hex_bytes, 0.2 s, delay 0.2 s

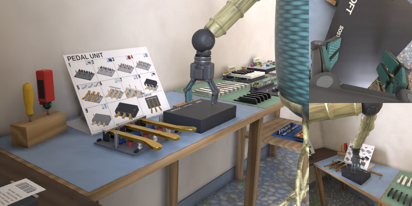R 182 351 1370, 0 100 0, 90 0 -44, 90. Camera 432, 0 26 97, 100 0 0

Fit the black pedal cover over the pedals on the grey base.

800800800800800800329
